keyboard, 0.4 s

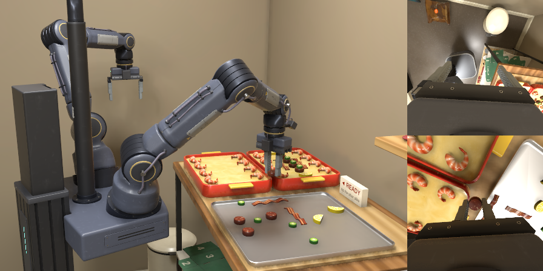R 230 506 1474, 0 100 -1, 70 -1 -72, 31. L -318 336 1909, 0 100 0, 95 0 31, 110. Base. Camera 601, 0 25 97, 100 0 0

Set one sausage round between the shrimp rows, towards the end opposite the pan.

R> a56 r9 w76 x2
